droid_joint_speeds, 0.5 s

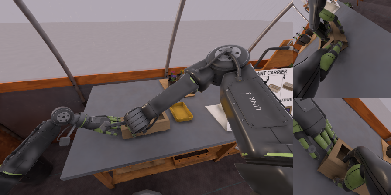R joints 111 16 -117 124 -119 72 -66, 402 -14 833, -4 0 -100, 100 3 -4, 24, tips 15 19 124, 15 73 125, 7 44 69, -10 41 62, -22 40 57. L joints 39 41 -37 107 86 -78 -42, 427 117 796, 4 -12 -99, -6 99 -12, 21, tips 55 -104 74, 27 -143 97, 7 -137 117, -18 -143 100, -40 -122 87. Torso joints 305. Base. Camera 105 -17 1284, 75 -16 -64, -21 -98 0

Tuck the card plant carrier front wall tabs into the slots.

[0.00, 0.00, 0.00, 0.00, 0.00, 0.00, 0.00, 0.75, -0.002, 0.001, 0.000, 0.000, 0.002, 0.002, -0.002, -0.001, 0.007, 0.000, 0.001, 0.003, 0.001, -0.001, 0.004, 0.00, 0.00, 0.00, 0.00, 0.00, 0.00, 0.00, 0.77, 0.000, 0.000, 0.000, 0.000, 0.000, 0.000, -0.005, -0.025, -0.018, 0.002, -0.003, -0.005, -0.001, -0.001, 0.001, 0.000, 0.000, 0.000, 0.000]
